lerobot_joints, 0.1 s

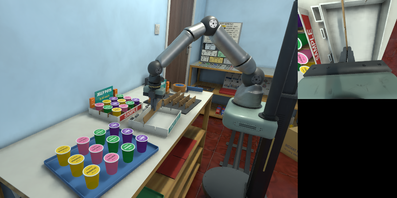R joints -22 42 23 94 -22 50 -41, 484 334 842, 1 -4 -100, -100 -9 0, 2. Torso joints 469. Base. Camera 57 1209 1262, 44 -83 -35, -88 -48 4
{"j1.pos": -21.8, "j2.pos": 42.2, "j3.pos": 22.7, "j4.pos": 93.5, "j5.pos": -22.4, "j6.pos": 50.1, "j7.pos": -40.8, "grip.pos": 2, "t1.pos": 468.9, "forward.pos": 0.0, "left.pos": 0.0, "turn_left.pos": 0.0}

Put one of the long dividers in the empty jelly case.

{"j1.pos": -21.3, "j2.pos": 42.7, "j3.pos": 22.8, "j4.pos": 93.9, "j5.pos": -22.3, "j6.pos": 48.9, "j7.pos": -41.1, "grip.pos": 0, "t1.pos": 468.9, "forward.pos": 0.0, "left.pos": 0.0, "turn_left.pos": 0.0}
